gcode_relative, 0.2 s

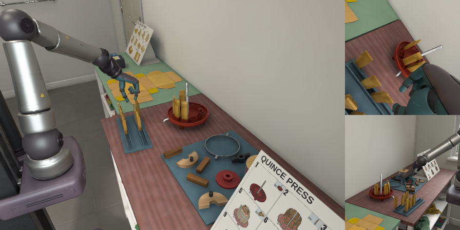R 416 282 185, -4 -21 -98, 98 19 -8, 13, tips 15 27 124, 15 67 126, 6 44 74, -10 40 66, -22 39 59. Base. Camera 222 -763 736, 30 79 -53, 92 -38 -5

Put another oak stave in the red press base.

G91 G1 X-29.4 Y-3.9 Z-9.1 A-0.3 B0.7 C-9.3 S13.5
